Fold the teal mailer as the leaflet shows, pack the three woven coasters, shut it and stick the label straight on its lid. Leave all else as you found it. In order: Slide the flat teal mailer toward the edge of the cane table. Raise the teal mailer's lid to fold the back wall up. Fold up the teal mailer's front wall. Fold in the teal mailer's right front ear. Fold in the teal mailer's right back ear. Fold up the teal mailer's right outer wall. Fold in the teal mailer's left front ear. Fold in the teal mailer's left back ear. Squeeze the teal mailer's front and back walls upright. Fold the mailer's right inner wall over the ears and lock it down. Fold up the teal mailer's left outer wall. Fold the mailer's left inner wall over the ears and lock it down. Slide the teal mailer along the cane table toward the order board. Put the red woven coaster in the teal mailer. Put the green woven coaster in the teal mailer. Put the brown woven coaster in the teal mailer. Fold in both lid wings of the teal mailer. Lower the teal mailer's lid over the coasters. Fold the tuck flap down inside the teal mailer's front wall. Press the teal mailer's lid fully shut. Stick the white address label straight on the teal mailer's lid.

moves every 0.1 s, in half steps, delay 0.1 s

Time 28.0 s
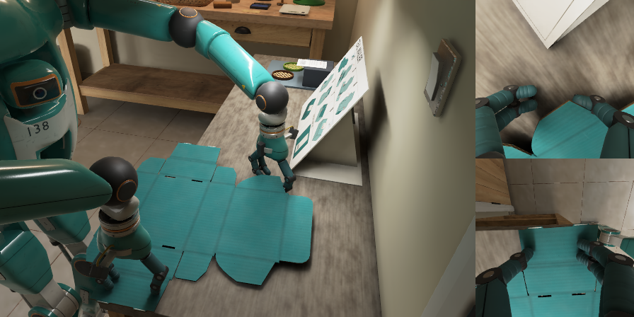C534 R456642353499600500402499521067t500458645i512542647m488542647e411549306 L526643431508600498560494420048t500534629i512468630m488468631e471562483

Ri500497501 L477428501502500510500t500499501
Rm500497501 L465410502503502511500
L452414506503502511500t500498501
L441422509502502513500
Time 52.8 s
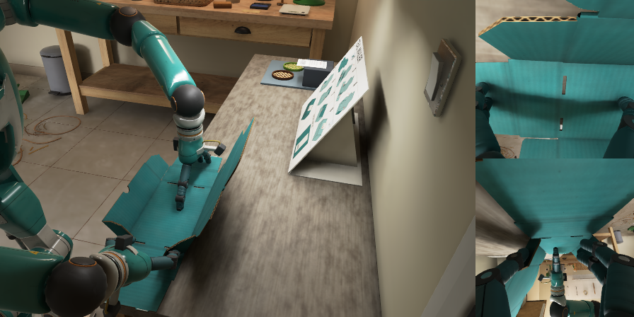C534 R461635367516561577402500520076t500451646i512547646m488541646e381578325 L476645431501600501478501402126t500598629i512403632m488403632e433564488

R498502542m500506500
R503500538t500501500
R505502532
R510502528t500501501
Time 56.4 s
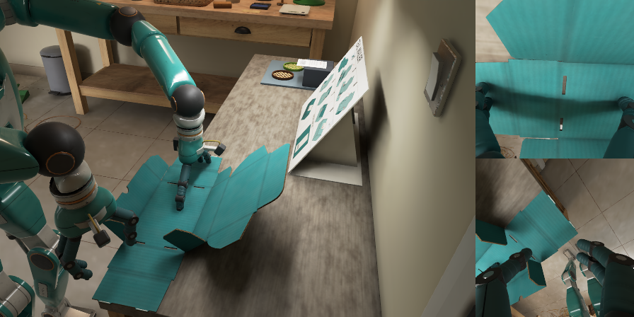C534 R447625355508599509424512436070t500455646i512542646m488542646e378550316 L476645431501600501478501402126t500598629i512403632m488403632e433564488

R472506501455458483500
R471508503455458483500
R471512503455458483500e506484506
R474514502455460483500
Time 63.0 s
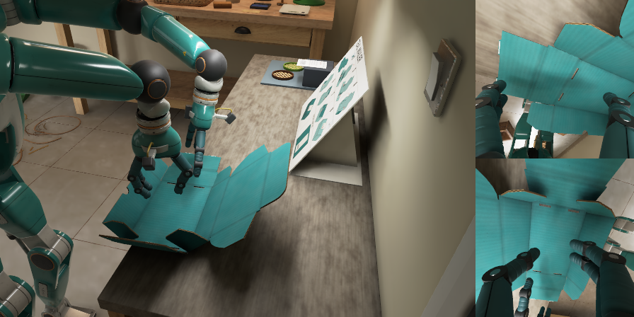C534 R466619394502600501400502496046t500468645i512531647m488531647e403538357 L476629440481596482518485403126t500584641i512421644m488420643e434560501

Lt500487503i500514501m500515502
Lt500490502i500512500m500512501
R500500500 L500500500500500500500i500511500m500512500
R500500500 Lt500498500i500512500m500511500
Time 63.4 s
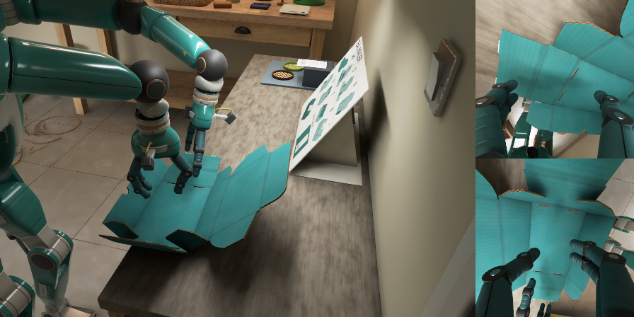C534 R466619394502600502400502496046t500468645i512531647m488531647e403538356 L476629440481596482518485403115t500569646i512438647m488436647e434560501

Lt500492500i500512500m500511500
Lt500490500i500512500m500511500
R499506502500502500500 L499500502499496502500t500489500i500512500m500511500
R501512503499508502500 L501492503498488504500t500490500i500505500m500511500
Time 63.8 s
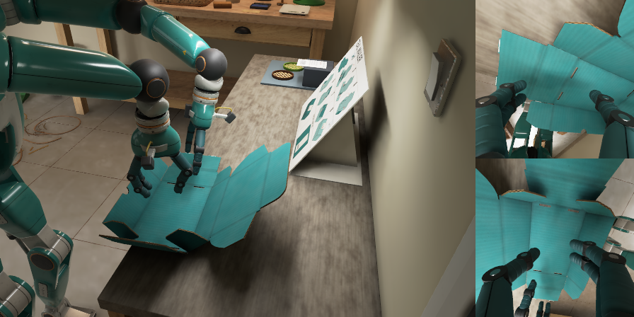C534 R466619394502600502400502496046t500468645i512531647m488531647e403538356 L476629440481596482518485403095t500562646i512450647m488448647e434559501

R502530505500518504500 L499484511495476509500t500491500i500505500m500504500
R503556511501534507500 L494482528487460520500t500491500m500504500
R506578510501536507500 L487486545480448528500t500490500
R505590507500520504500 L483492552479444532500t500496500i500505500m500505500
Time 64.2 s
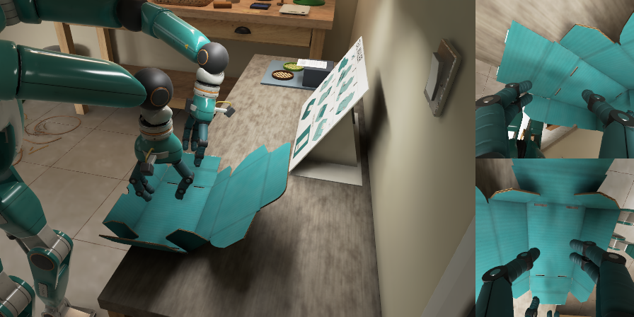C534 R466625395500600502400500510046t500468645i512531647m488531647e404542359 L476625442478594474536483408076t500550646i512458647m488457647e433559506

R502578505 L478498549478444533500t500486498i500513498m500514498
R499542502 L471506546479446532500t500498499i500499500m500500499
L465514540479446532500t500499499i500496500m500496500
L461522538477444531500
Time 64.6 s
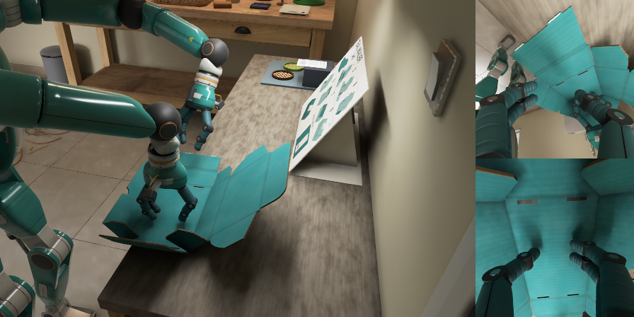C534 R467639396498600502402498518046t500468645i512531647m488531647e406553364 L470624453473580446577484438059t500540645i512464646m488464646e424564530

L461526534477446531500t500501500
R500502500 L463526530479450530500
L471520521485460524500
L482514513491476513500
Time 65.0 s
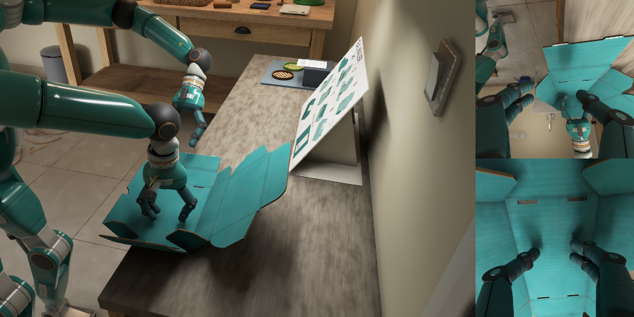C534 R467639396498600502402498518046t500468645i512531647m488531647e406553364 L463629459481566427595495470065t500542645i512460646m488459646e415568542

L493506505494490506500
L499504502
hold
hold
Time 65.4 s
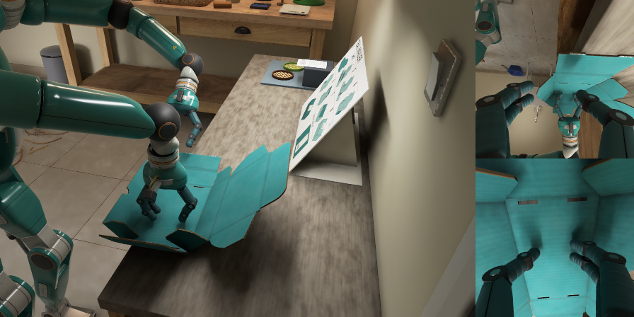C534 R467639396498600502402498518046t500468645i512531647m488531647e406553364 L461630461486561422598500482065t500542645i512460646m488459646e411569546

hold
L500500500
hold
R497500501
R496500500
hold
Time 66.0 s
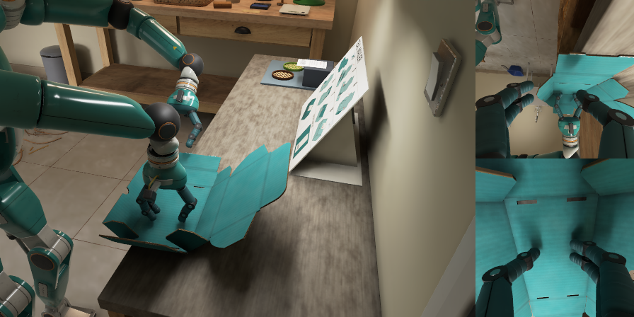C534 R466639396498600502402498518046t500468645i512531647m488531647e405553364 L461630460485561423598500481065t500542645i512460646m488459646e412569546

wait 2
R500504500
R500510500
R500514500
R500514500
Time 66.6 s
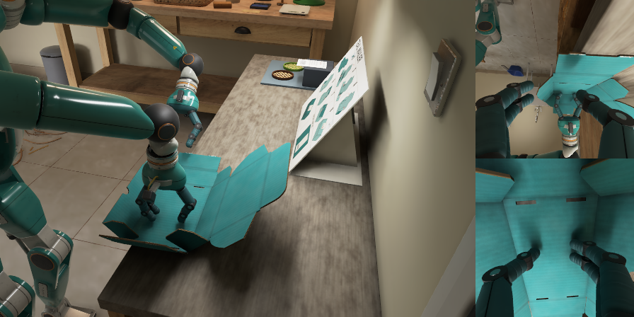C534 R466640396498600502402498518046t500468645i512531647m488531647e405553364 L461630461485562423598500481065t500542645i512460646m488459646e412569546

R499516502
R497522501
R495526502t500498501
R495528502501500503500
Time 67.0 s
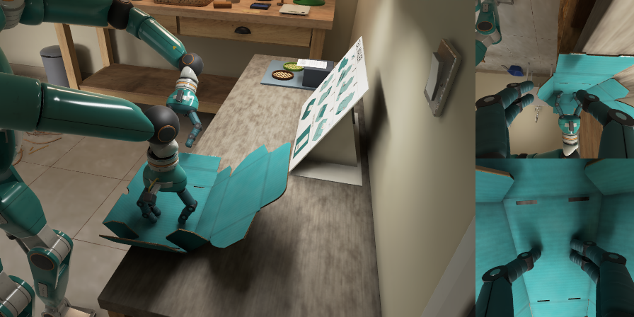C534 R467641396500600502402499518044t500470644i512531646m488531647e405554364 L461630460485562423598500481065t500542645i512460646m488459646e412569546

Rt500497502
R495530502i500499501
Rt500496502i500498501m500499500
hold
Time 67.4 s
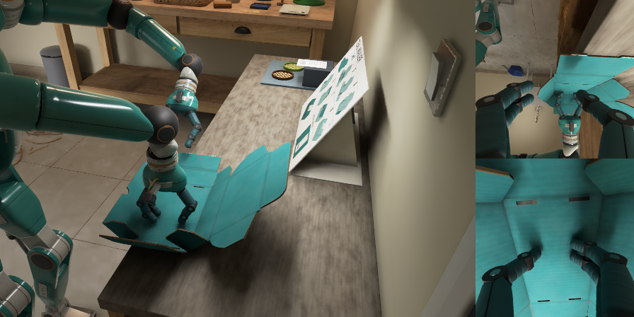C534 R467641396500600501402500519044t500470644i512532646m488531647e405554365 L460631461485562423598500481065t500542645i512460646m488459646e412569546

Rt500495503
L496508491
R495532502 L484522480500498500500
R495530502t500494503i500497501 L480530469
Rt500493503 L486528463
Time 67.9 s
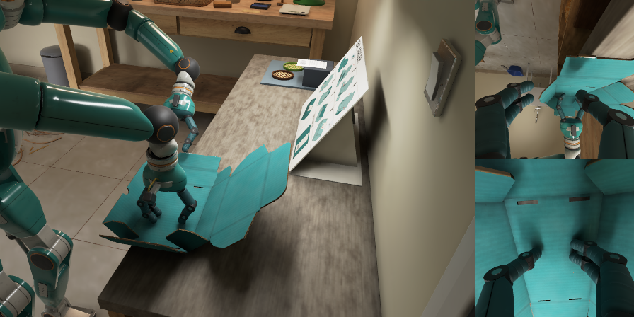C534 R467641396501600501402500519043t500471645i512532646m488530647e405554364 L458634458486562422598500482065t500542645i512460646m488459646e411570546

Ri500496501 L496522457
Rt500492502 L507516454
R495530502t500491502 L517508464
L522504480
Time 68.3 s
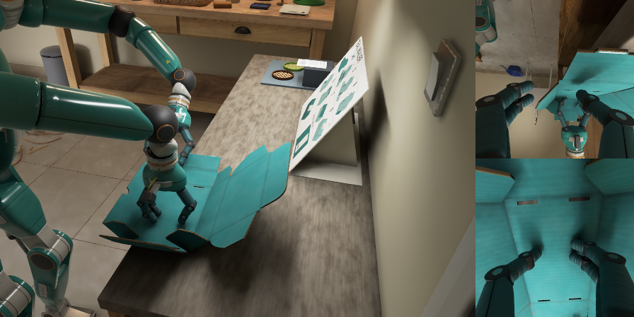C534 R467641396501600501402500519043t500471646i512531647m488530647e406554364 L457638449486561422598500482065t500542645i512460646m488459646e413574542

Rt500491502i500496500 L532498492
L538494493
Rt500490502i500496500 L541490490
L542490486
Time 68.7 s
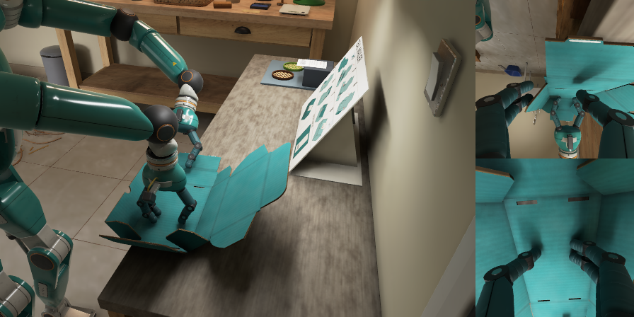C534 R467641396501600501402500519043t500470646i512531647m488530647e406554364 L463637447486562422598500482066t500542645i512460646m488458646e417576537

L539492482500498500500
Rt500490502 L536492476m500502500
Rt500489502i500496500 L532494470m500503500
L526496464
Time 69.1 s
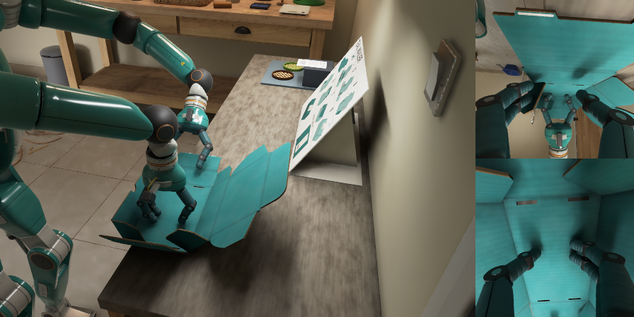C534 R467641396501600501402500519044t500470645i512531647m488530647e406554364 L470635443486561422598500482066t500542645i512460646m488457646e420576531

L516500461
L511502458m500503500
Rt500489502 L501504460m500504500
L491504461e508494486
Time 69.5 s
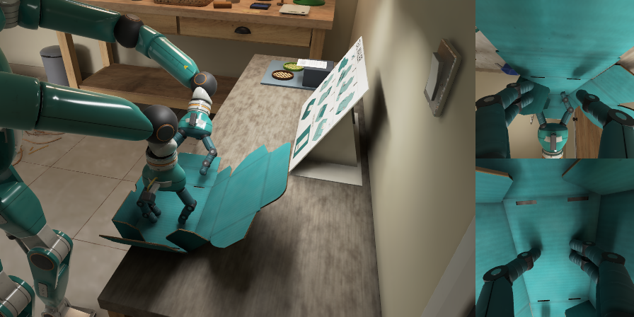C534 R467641396501600501402500519044t500469645i512530647m488530647e406554364 L472634433486561422598500482065t500542645i512460646m488459646e424577523

Rt500488502 L482504466
L476504473t500501501i500498501m500499501
Rt500488501 L486500506t500507501i500493501m500492501
L504492548t500506500i500493500m500490500
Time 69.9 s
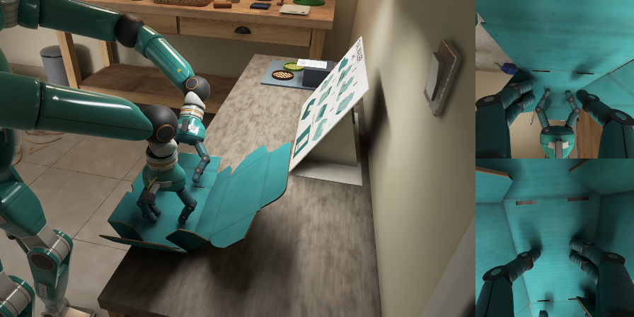C534 R466641396500600501402500519044t500469645i512530647m488530647e405554364 L467634429486562422598500483069t500544646i512457647m488460647e424576524

Ri500497500 L518490573m500490500
L521498579m500493500
Rt500489502i500498500 L530504575500498500500m500498500
R498530499 L540508569501494503500m500501500
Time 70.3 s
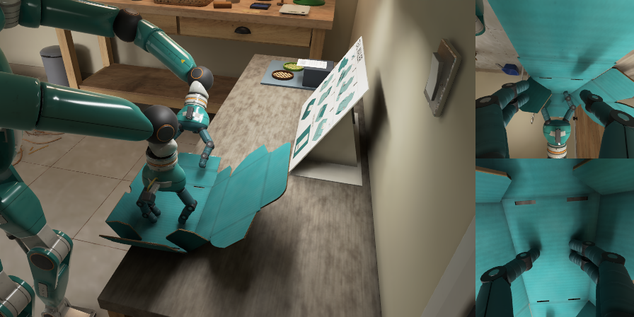C534 R466641396500600501402500519045t500468644i512529646m488530647e405554365 L470633443487562422599500483080t500548645i512452647m488450647e421574530

Rt500490503 L555508541500486504500
Ri500499501 L570510506500478504500
Rm500501500 L577512480500474504500
R497532501 L577510471503474504500
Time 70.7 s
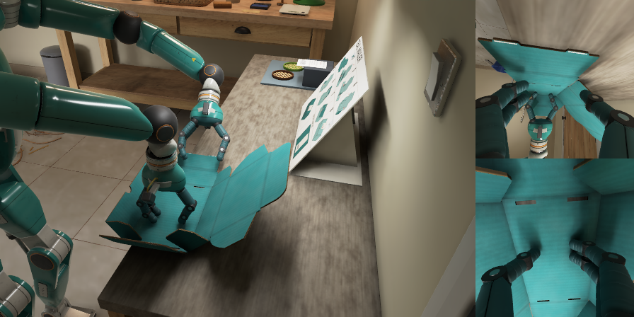C534 R466641396500600501402500519044t500469645i512530646m488530647e405554364 L483634450494561421600502495079t500548645i512452647m488452647e422575528

R497532501 L548514457501482503500
L510514439
Rt500490503 L484514453500502500500
L481506481501510498500
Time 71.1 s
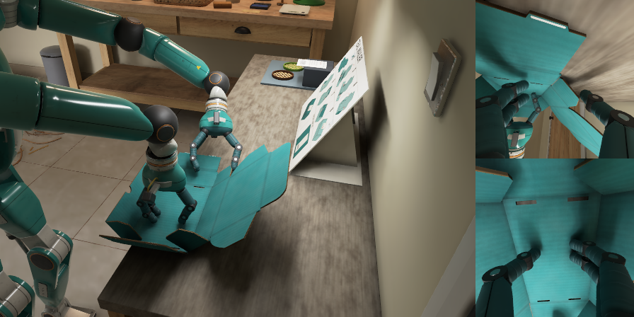C534 R467641396500600501402500519044t500469645i512530646m488531647e405554365 L489636439501561421600504504079t500548645i512452647m488452647e425578519

L478502507502518496500
L474500515500524496500
L469498515499526497500
Rt500489502 L468496510499522497500
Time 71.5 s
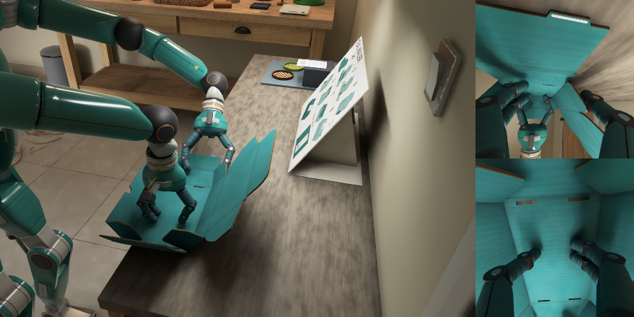C534 R467641396501600501402500519044t500470645i512531647m488531647e405554365 L483636441492562422600501491080t500549645i512452647m488452647e425577519

L469494499500514500500
L467494489t500499501
L471496478
L478498470500500500500
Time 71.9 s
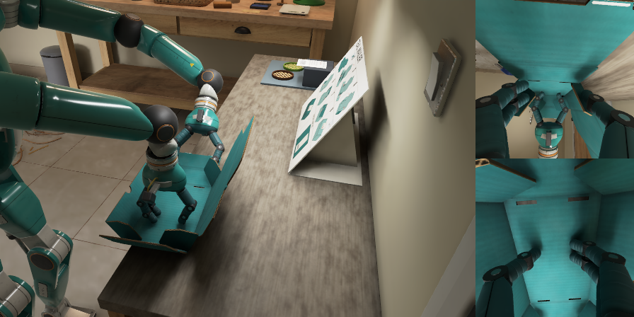C534 R467641396501600501402500519044t500470645i512531647m488531647e405554365 L475634440486562423598500483081t500550645i512452647m488452647e424576523

L483500464t500498500
L487500461t500498500
L492502464
L499502468m500501499
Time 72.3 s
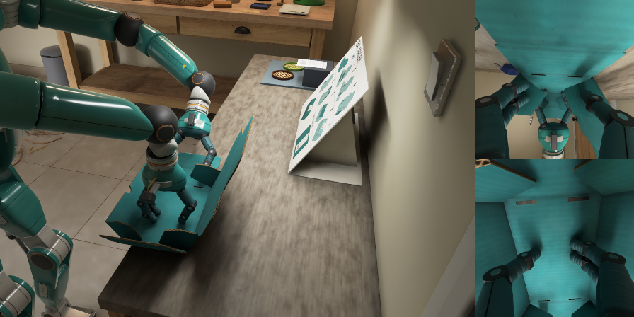C534 R467641396501600501402500519044t500470645i512531647m488531647e405554365 L471634432487562423599500483079t500549646i512452647m488452647e424576523

L504502471
L506502472t500501500i500498500m500498500
L505504478t500507500i500494500m500492500
L503506486t500508500m500491500
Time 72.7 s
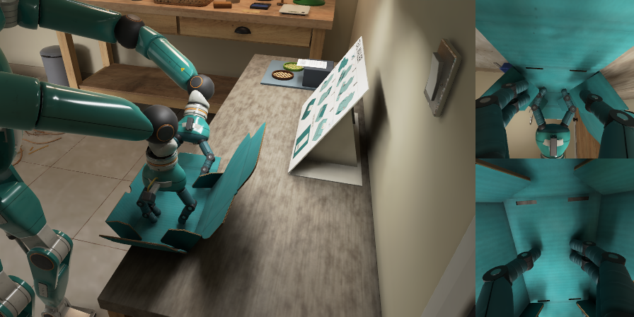C534 R467641396501600501402500519044t500470645i512531647m488531647e405554365 L471634427486562423598500482082t500550646i512450647m488451647e425576519

L505510491t500508500m500492500
L505510491t500504500i500501500m500496500
L505510491t500511499i500493500m500489499
L503510490t500510498m500490499
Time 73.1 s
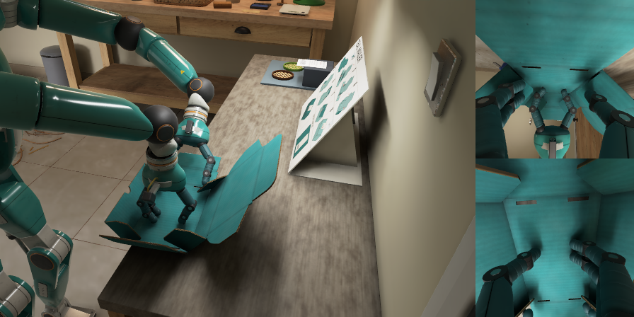C534 R467641396501600501402500519044t500469645i512530647m488531647e405554365 L471634425486562422598500483093t500556646i512447647m488444647e426577518

L501510489t500510498m500490499
L503508490t500504499i500498500m500499500
L507502513t500505499i500495500
Ri500499500 L510492544
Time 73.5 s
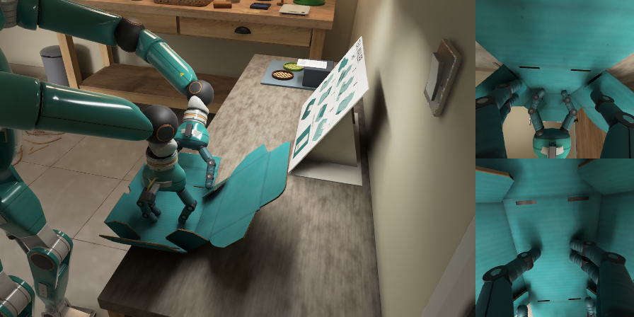C534 R467641396501600501402500519044t500469645i512530647m488531647e405554365 L471635424486562423598500482109t500565644i512442647m488436646e426578517

L514486567i500495499m500502500
L515484569t500501500
L515488565t500496501i500500499
Ri500498501 L514490559t500495501i500501500
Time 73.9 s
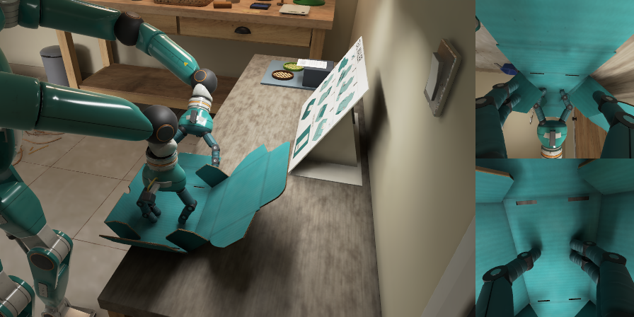C534 R467641396501600501402501519044t500470645i512531646m488531647e405554364 L473632437486562423598500483113t500568644i512437646m488438646e424575524

L512494545t500495501
L510498524
Rt500489502 L505502507
hold
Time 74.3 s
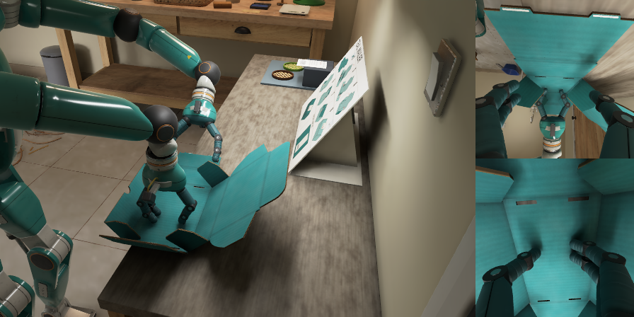C534 R467641396501600501402500519044t500470645i512531646m488531647e405554365 L474630445486562422598500483108t500563645i512438646m488438646e422574529

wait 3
L505504498
L508506498
L507508499
hold
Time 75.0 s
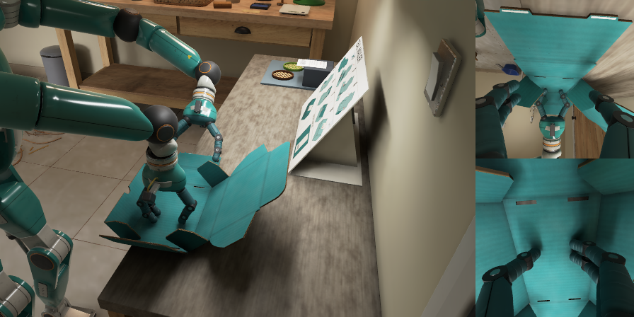C534 R467641396500600501402500519044t500469645i512530646m488531647e405554365 L475631445486562422598500483107t500563645i512438646m488438646e422574528

L503504499
Ri500499501
Lt500502500i500498500m500497500
Lt500511500i500490500m500490500
Lt500517497i500483497m500483497
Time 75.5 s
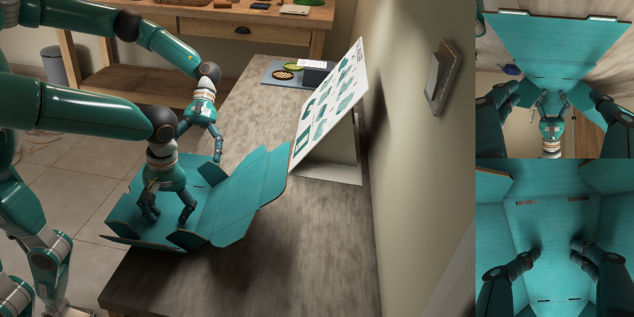C534 R467641396500600501402500519044t500469645i512530646m488531647e405554365 L475631445486562422598500483110t500564645i512436646m488437646e422574528

Lt500523491i500477491m500476491
Lt500525484i500474485m500473485
Lt500522484i500476485m500476485
Lt500514488
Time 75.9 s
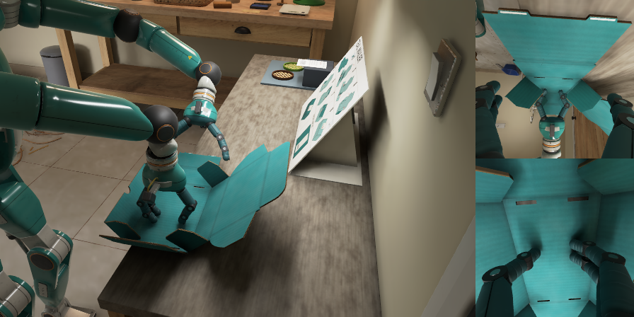C534 R467641396500600501402500519044t500469645i512530646m488531647e405554365 L475631445486562422598500483126t500592634i512409636m488408636e422574528

Rt500490503 Li500493495
hold
L504504497m500500499
L501522485504502497500m500501500
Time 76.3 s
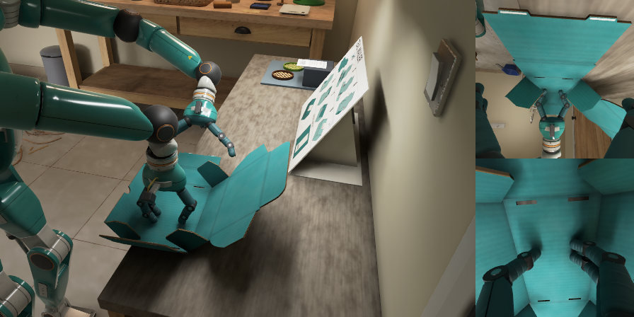C534 R467641396501600501402500519044t500470645i512531647m488531647e405554365 L475631445486562422598500483126t500602626i512398629m488398629e422574528

L496542469509502496500
Rt500489502 L492552455512502495500m500497498
L492548451512504495500
L492536443508502498500
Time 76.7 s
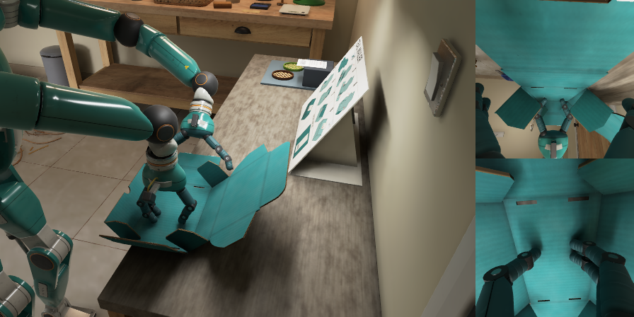C534 R467641396501600501402500519044t500470645i512531647m488531647e405554365 L473639438487567427598498481126t500602626i512398629m488399630e424576524

L492524439t500498502i500503502m500503502
L497512455t500495505i500506504m500506504e511500474
L501502480
L503498495497500501500t500495504i500505503m500499500
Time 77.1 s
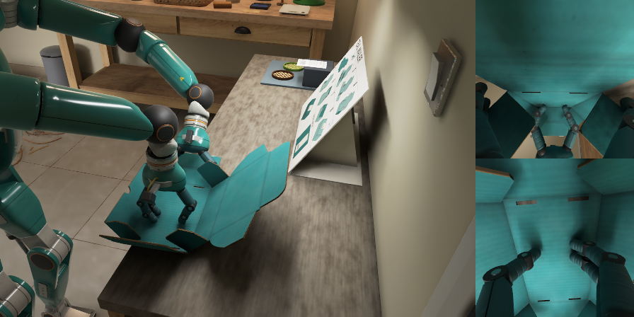C534 R467641396500600501402500519044t500470645i512531647m488531647e406554364 L471643429487569429598498480126t500599629i512403632m488402631e426577517

L502496492495500502500t500494505i500505503m500499499
L501496494t500494505i500505503
L502494496496500503500t500500499i500504503m500500499
L502492496t500501499i500504503
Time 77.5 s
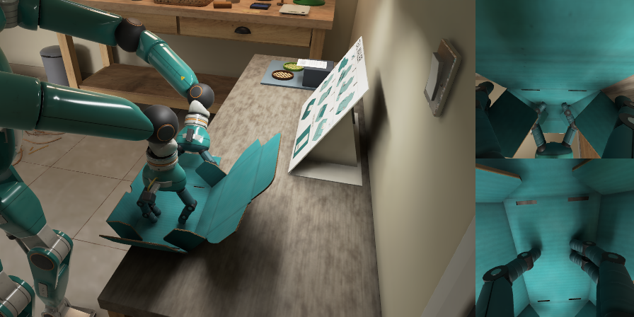C534 R467641396500600501402500519044t500470645i512531647m488531647e406554364 L472642428487567427598497480126t500595632i512408635m488401631e426578517

L502492496496500503500i500506504
Rt500489502 L504490497i500508505m500497498
L503492499496498503500
L503492499i500506504
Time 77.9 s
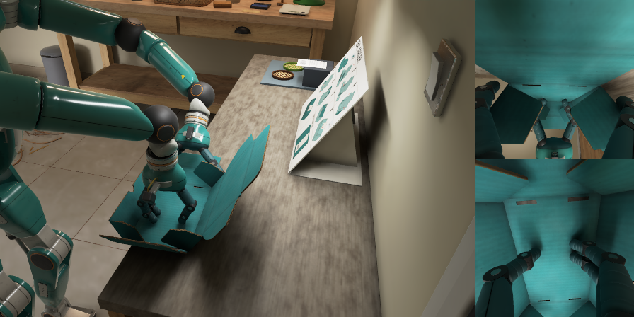C534 R467641396500600501402500519044t500470645i512530647m488531647e406554364 L471640428487565425598498480126t500597630i512414640m488401631e426578518

L503494499497500501500i500505503
L503492499497500501500i500505503
L504492500496498503500t500498501i500501500m500501501
L505492498t500492505i500505502m500506504
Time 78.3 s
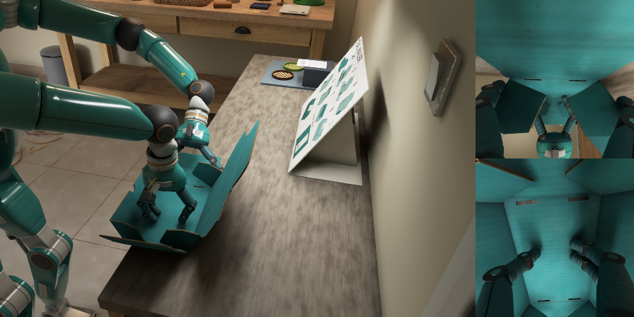C534 R467641396500600501402500519044t500469645i512530647m488531647e406554364 L471638428487563424598498481126t500597630i512419643m488400630e425577519

L505492498496500503500t500486509i500512505m500510508
Lt500484509i500517506m500512508
Lt500488507m500509506
L504502497t500491505i500517506m500509504
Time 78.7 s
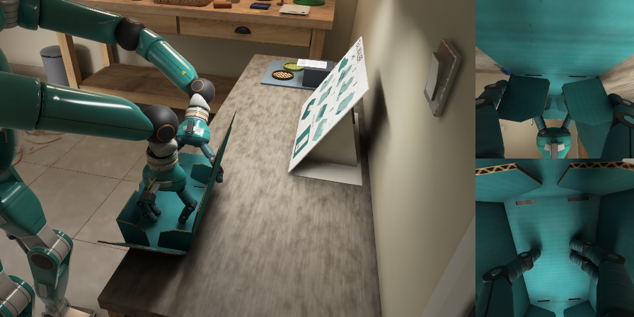C534 R467641396500600501402500519044t500469645i512530647m488531647e406554364 L471636429486561422598498481126t500584638i512424645m488412639e425578520

L504506500t500488507i500522508m500513505
L504508500i500522507m500512504
Lt500490505i500521506m500509503
Ri500500501 Lt500485506i500527503m500511505
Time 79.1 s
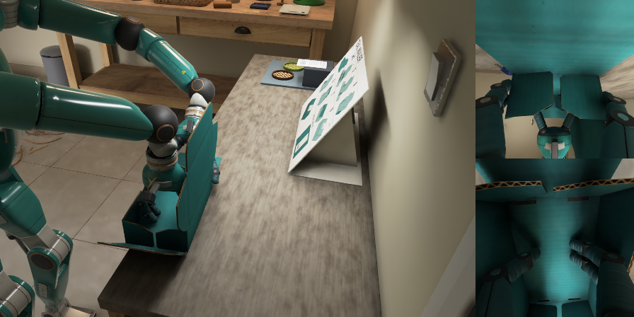C534 R467641396500600501402500519044t500469645i512530647m488531647e406554364 L471636429486561422598498481126t500578642i512428647m488424643e425577520

Ri500501500 Lt500485506i500528502m500511505
Rt500490502 Lt500483506i500531502m500511505
Lt500483506
Lt500483506
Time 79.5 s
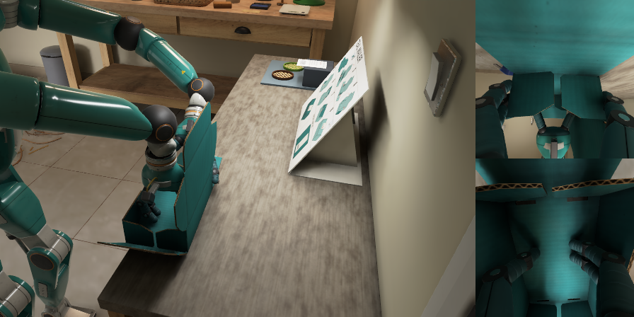C534 R466641396501600501402501519045t500468645i512529646m488531647e406554364 L471636429487561422598498482126t500579643i512430646m488429646e425578520

Ri500502501 Lt500484506
Rt500491501m500499500
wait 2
R494504499t500500501i500499501m500498500 Lm500509503
R488474498t500512498i500492499m500491498
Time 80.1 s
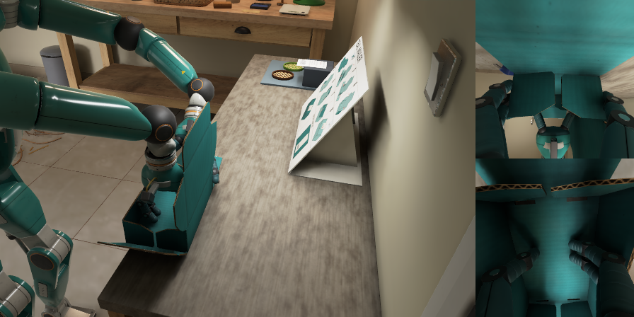C534 R466641396501600501402501520045t500467645i512529646m488530646e406554364 L471636429487561422598498482126t500580643i512431646m488430647e425578520

R486432497502494505500t500524493i500485496m500486496
R481404497498488499500t500523493i500486496m500487496 Li500528504m500510503
R472418485493468492500t500492502i500507502m500507502
R465448472488448484500i500512503
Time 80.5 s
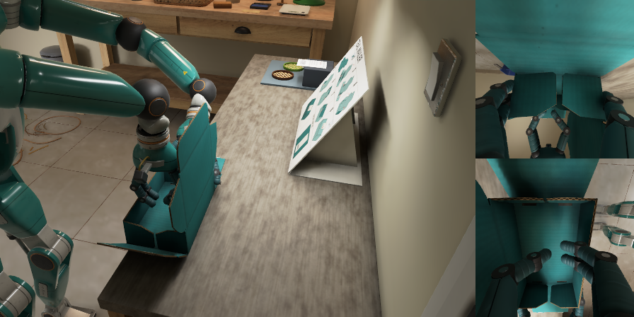C534 R463626395501600500401501513011t500488640i512515643m488516643e405543358 L472636428486561422598498481126t500580643i512433646m488432648e425578520

R460468460484438483500t500477504i500519503m500519503
R456478456483434482500t500479501i500519501m500519501
R455488453484434480500i500515500
R457494450484436480500e458458443
